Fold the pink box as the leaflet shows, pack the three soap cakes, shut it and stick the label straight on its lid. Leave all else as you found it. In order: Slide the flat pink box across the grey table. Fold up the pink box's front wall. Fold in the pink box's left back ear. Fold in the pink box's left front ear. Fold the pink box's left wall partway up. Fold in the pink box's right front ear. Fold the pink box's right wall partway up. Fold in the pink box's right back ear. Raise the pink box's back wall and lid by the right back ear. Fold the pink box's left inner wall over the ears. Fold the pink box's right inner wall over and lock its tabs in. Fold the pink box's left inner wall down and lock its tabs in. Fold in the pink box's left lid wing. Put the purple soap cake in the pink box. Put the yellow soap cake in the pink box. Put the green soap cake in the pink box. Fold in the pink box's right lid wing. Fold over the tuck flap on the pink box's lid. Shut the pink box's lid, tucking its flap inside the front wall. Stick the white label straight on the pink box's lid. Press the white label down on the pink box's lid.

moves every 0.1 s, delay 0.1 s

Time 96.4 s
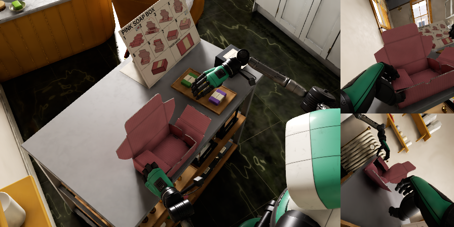C554 R534761469443582493442453433048t515515624i521578625m504578625r487579622l473580610e637738440 L491772385497582557571542443045t515483625i521424625m504422625r488422622l472420609e546774273

R498513500
R497522499498500500500 Lm500502500
R496530498498499501500e496508496 Lr499519497
R493531494498499501500e495509495
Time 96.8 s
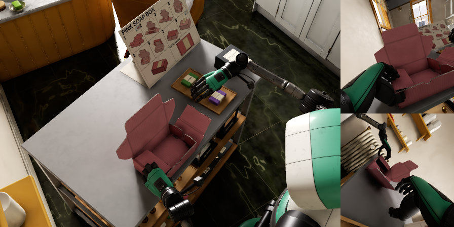C554 R533769468442581490443451434051t515514624i521580625m504580625r487580622l473582610e635741438 L491772385497582557571542443045t515483624i521424625m504423625r487423621l472420609e546774273

R489522488 Lm499502500
R485510483501501500500
R482498480506502501500 Lt499496500r501514499
R480496475510503500500m501502501 Lr501513499
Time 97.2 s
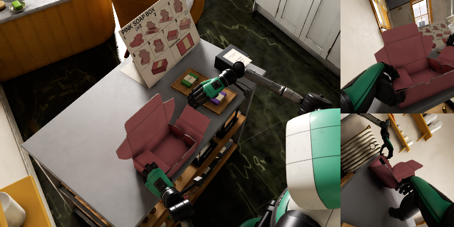C554 R529772462440579493443451434050t515514624i521579625m503579624r487580622l473582610e636744437 L491772385497582557571542443045t516483624i521424625m504423625r485426620l472420609e546774274

R480490476515505500500
R484486478518505500500m502501501 Lt498497499m499503500r501512500
R485485480519505501500
R486489481518504501500 Lt498496499r502511500
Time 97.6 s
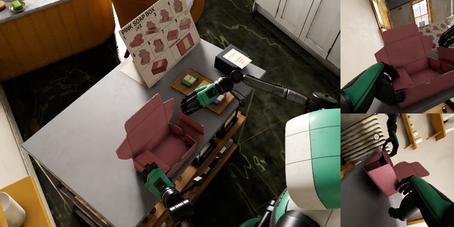C554 R522767454439578513439465429052t515514624i521580625m504580625r487580622l473582610e640743437 L491772385497582557571542443045t515483624i521424625m504423626r486426621l472420609e546774273

R486491483518503501500 Lr502510500
R487492484518502500500
R487495486519502500500 Lr502509500
R488498489517501500500 Lt499497500m498504499r502508500
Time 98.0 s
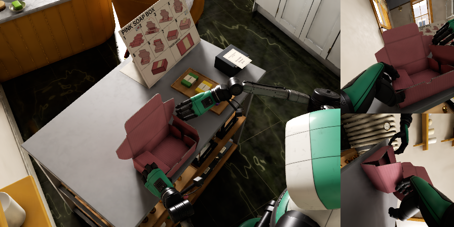C554 R517763448440571537436485425052t515513624i521580625m505580626r487580622l473582610e642739439 L491772385497582557571542444045t515483624i521424625m504423626r487426621l472420609e546774273

R490499491514501499500
R493499495510501499500 Lr501507501
R496501498m499500500 Lr501507501
R498502501501500500500 Lr501506501
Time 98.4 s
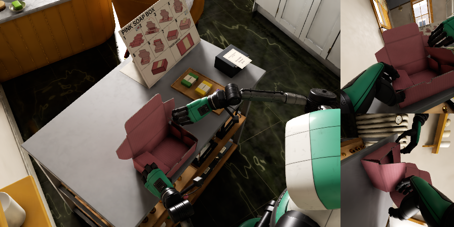C554 R514761444441563550435499424051t515513624i521580625m505580626r487580622l473582610e639739439 L491772385497582557571542444044t515483624i521424625m504423625r487426621l472420609e546774273

hold
Lr501505501
hold
Lm498505499r501504501
R498503502
Lr502503501
R499503502 Lt498498500
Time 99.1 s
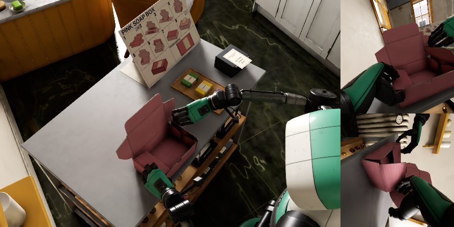C554 R514762444441563551435499424051t515513624i521580625m504580626r487580622l473582610e639739439 L491772385497582557572542444044t515482624i521424625m504423625r487425621l472420609e546774273

Lr502502501
hold
Lr501501501
Lm498506499
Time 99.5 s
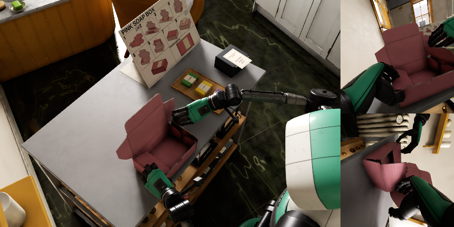C554 R514762444441563551435499424051t515513624i521580625m504580626r487580622l473582610e639739439 L491772385497582557572542444044t515482625i521424625m504422625r488425621l472420609e546774273

Lr501501501
Lt499499500m498507500r501500501
Lr501500502
hold
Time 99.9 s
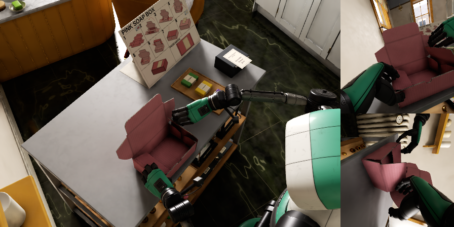C554 R514762444441563551435499424051t515513624i521580625m504580626r487580622l473582610e639739439 L491772385497582557572541444044t515482625i521424625m504422625r488425621l472420609e546774273

Lt499499499r501499502
Lm499507499
R497502500
R493504496 Lr501498502
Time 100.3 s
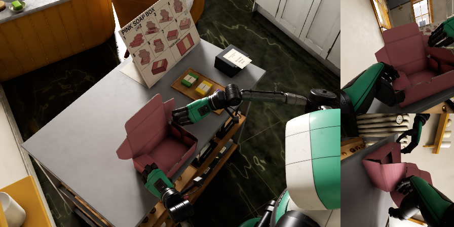C554 R514762444441563551435499424051t515513624i521580625m504580626r487580622l473582610e639740439 L491772385497582557572541444044t514482624i521424625m504423626r488424621l472420609e546774273

R489506491 Lt500499500m499508499
R486508486 Lt500500501
R484510484 Lr501497502
R485513485 Lm499508498
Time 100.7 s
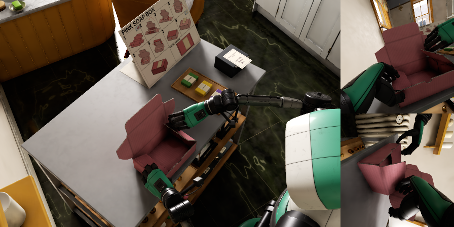C554 R510764440441563551435500424050t515513624i521578625m504580626r487580622l473582610e636742438 L491772385497582557572541444045t515483624i521424625m504423626r488424621l472420609e546774273

R487516488i500503501
R490519491i500505501 Lr500496503
R493519495i501505501 Lt501500499
R497516499i501504500 Lm498509498
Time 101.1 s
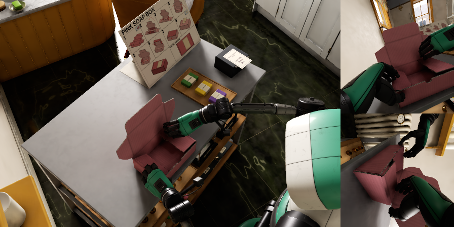C554 R505771434441563551435499424051t515513624i520579626m504580626r487580622l473582610e630747435 L491772384497582557572541444045t515483625i521424625m504422626r488424621l472420609e546774273

R498512500i501504500
Lr500495503
hold
R499503503i501500500
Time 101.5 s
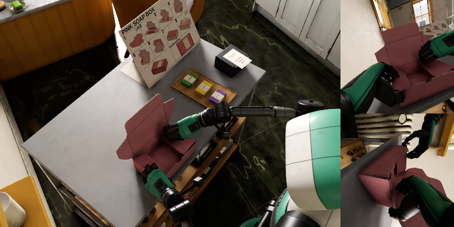C554 R505773434441563550435499424053t515513624i521582625m504580626r487580622l473582610e631748434 L491772384497582557572541444045t515483624i521424625m504423626r488424621l472420609e546774273

Lr500494503
Rt500504500i501497500m500496500r500496500l500498500 Lm499510497
R498505502t500510500i500490500m500494500r500491500l500492500
R499508503t500510500i500488500r500495500l500491500 Lr500493503
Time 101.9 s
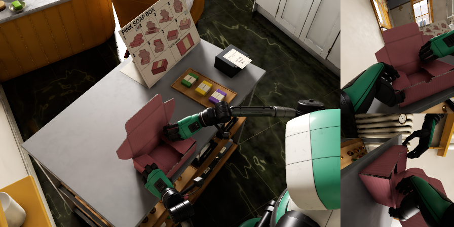C554 R505773434441563550435499424047t515517624i521582626m504577626r487577622l473579610e631748434 L491772384497582557572541444044t515483624i521424625m504423625r488424621l472420609e546774273

R499510503t500504500i500488500m500494500r500495500l500497500 Lt500500501
R500511504t500503500i500494500m500495500r500496500l500497500 Lr499493502
R500511503500500499500t500500499i500497500m500499500r500495500l500497500 Lm499509498
R499511503t500506499i500496499m500500499r500496500l500495500
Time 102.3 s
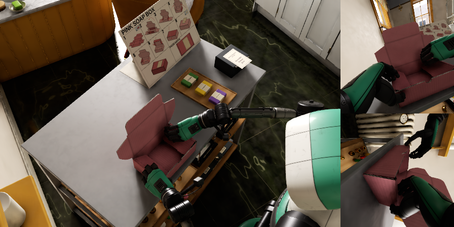C554 R506777434441563550435500424035t515523624i520574626m504571626r487571622l473573610e631749434 L491773385497582557572541444044t515483625i521424625m504424624r488419622l472420609e546774273

R499510503499500498500t500507499i501494499m500498499r500496500l500496500 L501517503m499508499r499499501
R499510503498500498500i501495499r500497500l500497500 L500517503r499500501
R499510503498500498500 L500518503m499507499r499502501
R499511502498500498500t501505499i500496499m500498500r500498500l500498500 Lm499506499r500503501
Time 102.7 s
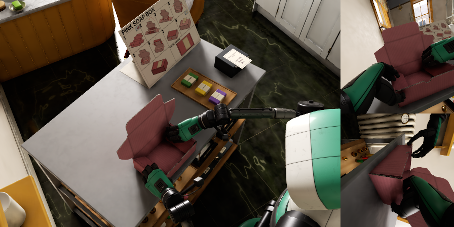C554 R506780435442565549435499424027t515528623i521570625m504569625r487567622l473569610e631749433 L491773385497582557572542444043t515483625i521424625m503426625r487418622l472420609e546774273

R498509502498500498500t501506499i500495499m500498500r500498500l500498500 Lr500504501
R498508501499499498500t501507499i500494499m500498500 Lm500505499
Rt502507499m500498500l500498500 Lt500500499m500504499r500506501
Rt502505499i500498500r500498500 Lm500503500
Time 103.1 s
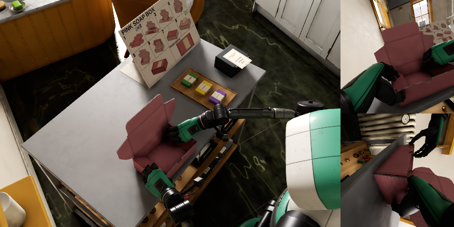C554 R506782435443566548435500424022t514530623i521566624m504567625r487565622l473567610e631749433 L491773385497582557572542444043t515483625i521424625m504426625r488418622l472420609e546774273

Rt502502500i500500501l500498500 Lr499507501
Rt502500500 Lm499502500r499508501
Rt502499500i500501500m500501500 L500518503r499509501
R498503501t502499500 Lm499501500r499510501
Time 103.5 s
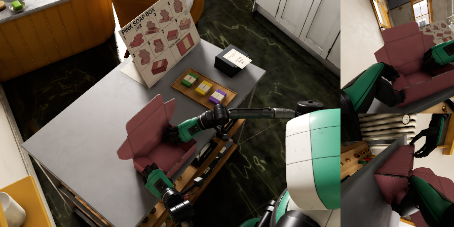C554 R506783435443567548435500424024t515528624i521567625m504566625r487563622l473565610e631749433 L491773385497582557571542444043t515483624i521424625m504427625r488418622l472420609e547774273

Rt501499500 Lm499500500r499511501
Lr499512501
Lm499499500
R499502502499500500500t500505499i500497500m500499500 Lm499498501r500513500
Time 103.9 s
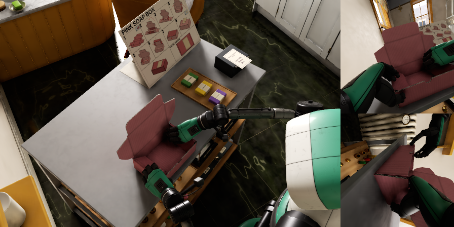C554 R506783435443567548435500424026t516527624i520569625m504567625r487563622l473565610e631749433 L491773385497582557571542444043t515484624i521424625m504427625r487419622l472420609e546774273

R499502502498500501500t500511498i500493499m500498500 Lr500514500
R500502503497501501500t501516496i500491498m500496499 Lm499497501
R500501504497500502500i500491498 Lm499496501r500515499
R499501503497500502500t502514496i500490498m500496499r500498500l500498500 Lt500499501m499496501r500516499
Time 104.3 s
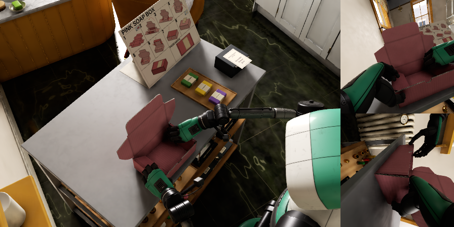C554 R507783436442567546435496424016t515533623i521565625m504564624r487563622l473565610e632749434 L491773385497582557571542444044t515484624i521424625m504425625r487419622l472420609e546774273

R499501502497500502500t502516495i500489497m500496499 Lm499496501
R500500502497500502500t503519493i500487496m500495499 Lr500517499
R500500503497500502500t503520492
R499500503497500501500t503521492i499485495m501494498r500498500l499498500 Lr500518499
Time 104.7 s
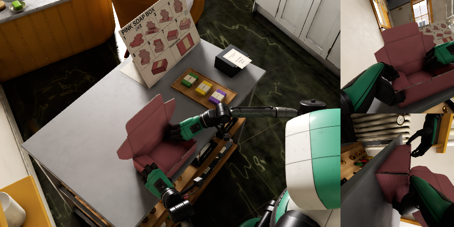C554 R507783437440567543435490424012t515536622i521563625m504562624r487562622l473563610e633748434 L491773385497582557571542444046t515484625i521424625m504423626r488420622l472420609e546774273

R499500502497500501500t503521492m501493498r500495498 Lt499498500r500518498
R500500502497500501500t504523490i499485495m501493498 Lm500499500r500519498
R500500502497500501500t504524489m500493498r501494498
Rt504526488i499488496m500493498r501494498l501495499 L502519502t499497499
